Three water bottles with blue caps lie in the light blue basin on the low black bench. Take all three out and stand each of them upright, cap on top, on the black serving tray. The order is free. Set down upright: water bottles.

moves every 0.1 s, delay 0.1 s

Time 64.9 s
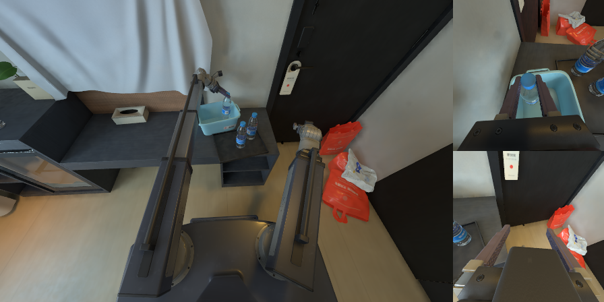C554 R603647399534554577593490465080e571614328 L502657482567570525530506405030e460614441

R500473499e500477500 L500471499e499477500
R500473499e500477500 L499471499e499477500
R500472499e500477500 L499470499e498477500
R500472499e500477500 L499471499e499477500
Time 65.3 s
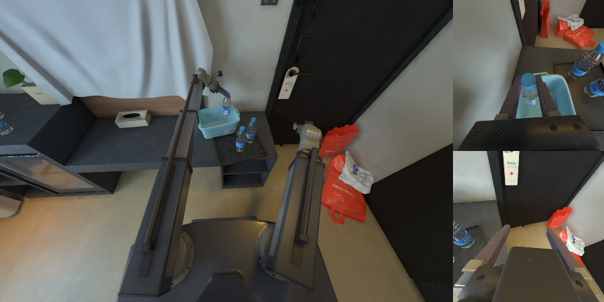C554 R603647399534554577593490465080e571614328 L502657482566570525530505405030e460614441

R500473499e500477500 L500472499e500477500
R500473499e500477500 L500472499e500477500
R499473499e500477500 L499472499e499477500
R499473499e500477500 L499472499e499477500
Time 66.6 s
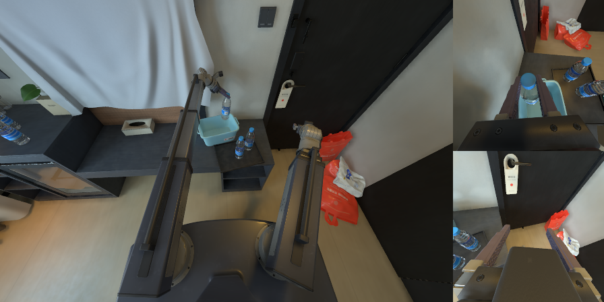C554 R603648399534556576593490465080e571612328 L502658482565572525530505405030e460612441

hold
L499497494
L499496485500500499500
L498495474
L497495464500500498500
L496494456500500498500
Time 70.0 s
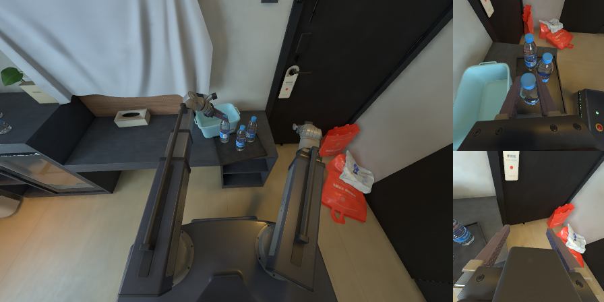C554 R603648399534557575593490466080e571611329 L498655423570568522530500405030e454611384

R500524500e500523501 L499524499e500523500
R499524500e500523500 L499523499e499523500
R499521500e499523499 L499520499e498523500
R500515499e499519498 L499514500e497519500
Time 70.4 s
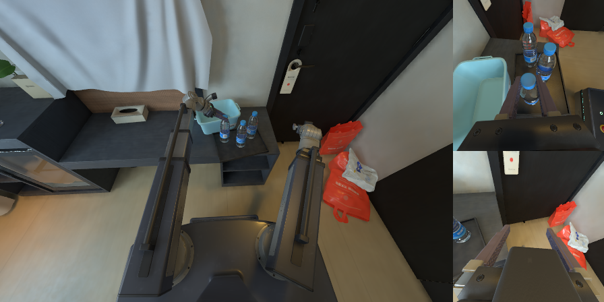C554 R603648399534557575593490466080e571611329 L498655423570568522530500405030e454611384

R500507499e500511498 L499507499e499511500
hold
hold
hold
L501502500499500502530
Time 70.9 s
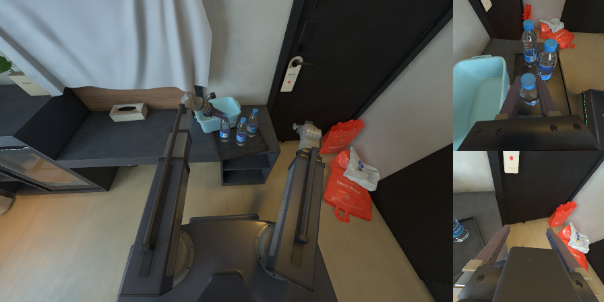C554 R603647399534556576593490465080e571612329 L498654424572566523530500405030e453612384

L501504500
hold
hold
hold
L501501500
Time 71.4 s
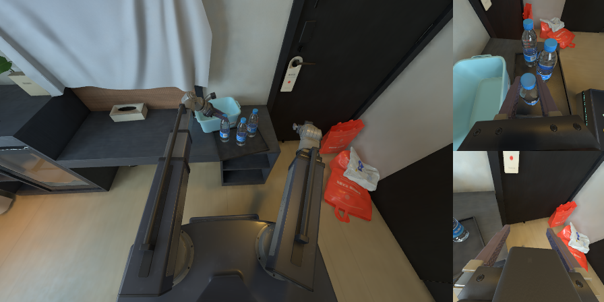C554 R603647399534556576593490465080e571612329 L498654424571566523530500405035e454612384

hold
hold
hold
L497495499501500497500
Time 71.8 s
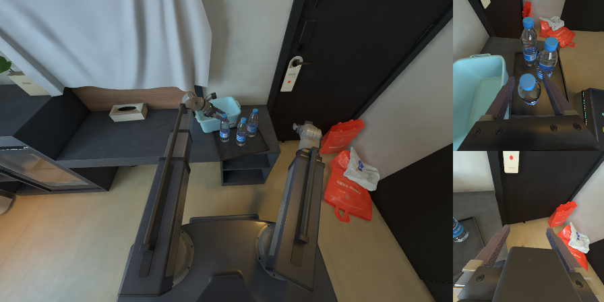C554 R603648399534556576593490465080e571612329 L498655423571567523530500405060e454612384

L494489499502500494500
L487482499503500490500
L481477501505500488500
L473484508505500492500
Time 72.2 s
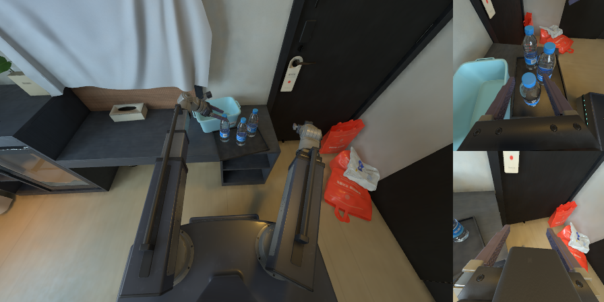C554 R603648399534556576593490465080e571612329 L495649423577559525530500405060e449612383

L467499518504500501484
L469514524502500509500
L475523524500500514500
L482526522499499516500
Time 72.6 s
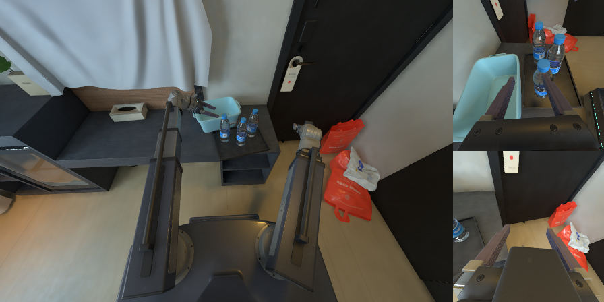C554 R603648399534556576593490465080e571612329 L482651431575561527530506405058e439612387

L485524520498498516500
L488520516498498513500
L490515512498499511500
L494509507499500507500
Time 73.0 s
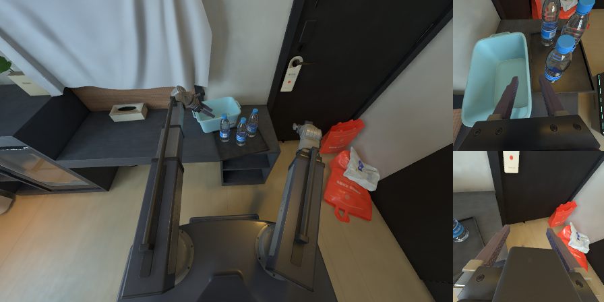C554 R603648399534556576593490465080e571612329 L476660438560576526530509405044e441612396

L498504503
hold
hold
hold
R500502500e500503500 L500502500e500503499
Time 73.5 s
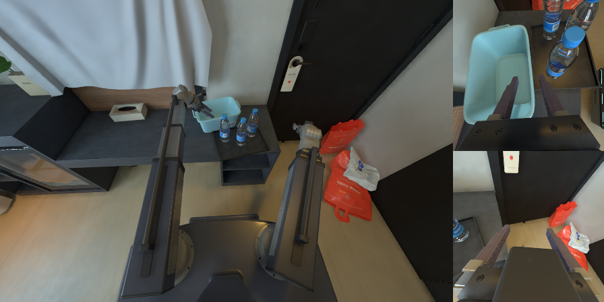C554 R603648399534556576593490465080e571612329 L475662440556578526530510405044e442612399

R500509500e500510500 L500509500e500510499
R500517500e500518500 L499518500e500518499
R500524499e500522501 L499524499e501522500
R500527499e501523501 L500527499e502523500
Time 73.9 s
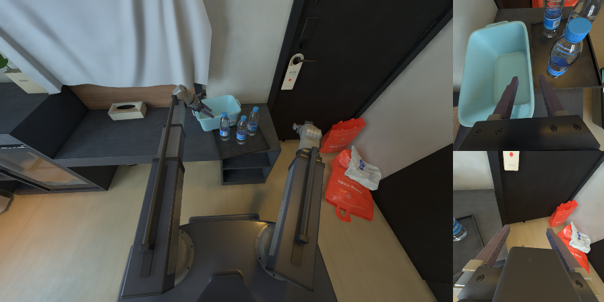C554 R603647399534556576593490465080e571611329 L475662440556578526530510405044e442611399

R500526500e500523501 L500526500e503523500
R500521500e500523500 L500522500e500523500
R499514500e499517499 L500515500e499517499
hold
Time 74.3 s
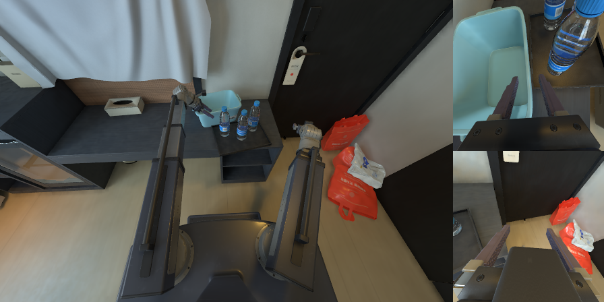C554 R603648399534556576593490465080e571611329 L475662440556578526530510405044e442611399

hold
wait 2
L500499500500500500460
L500499500500500500460
L499499499500500500460
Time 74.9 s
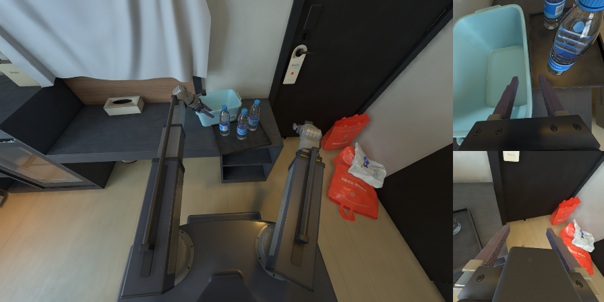C554 R603647399534556576593490465080e571612329 L475662440557578526530510405044e442612399

hold
L500499500500500500463
hold
L500499500
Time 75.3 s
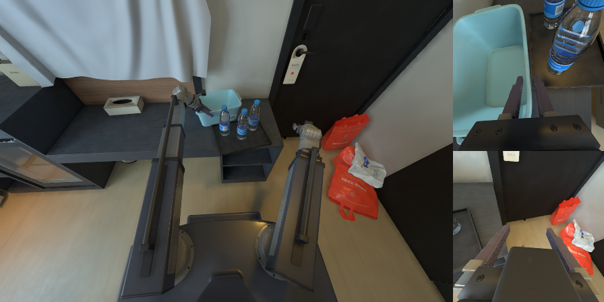C554 R603647399534556576593490465080e571612329 L475662440557578526530510405019e442612399

hold
hold
hold
hold
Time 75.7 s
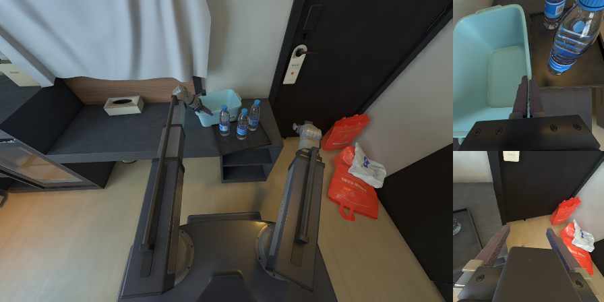C554 R603647399534556576593490465080e571612329 L475661440557578526530510405002e442612398

hold
hold
hold
L501499500
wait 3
L500499503500501500500
L500499507500503500500
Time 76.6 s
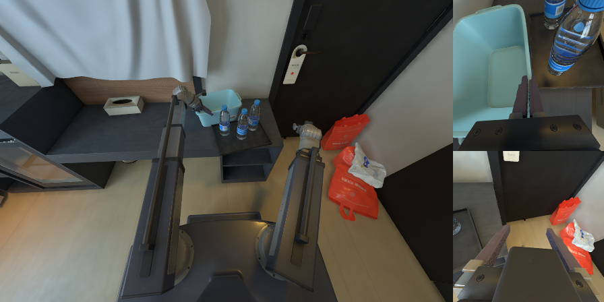C554 R603647399534556576593490465080e571612329 L476661440557578526530510405002e442612398

L500499512500505500500
L500499514500506500500
L501499517500507500500
L501499519500507500500
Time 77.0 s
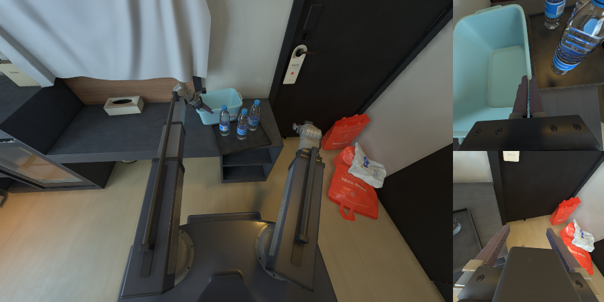C554 R603647399534556576593490465080e571612329 L476661445558578522523510403002e442612405

L501499520500507500500
L501499519500507500500
L501499519500507500500
L501499519500507500500
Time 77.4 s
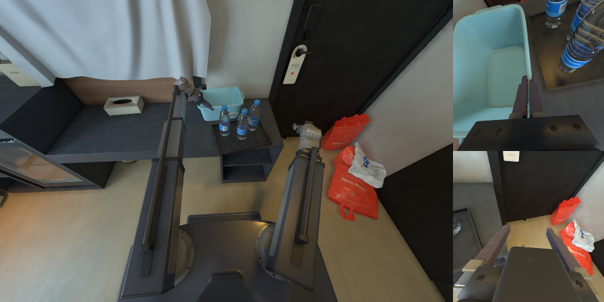C554 R603647399534556576593490465080e571612329 L476661453560578516512510401002e441612417

L501499517500507500500
L501499515500506500500
L501499511500504500500
L500499508500503500500
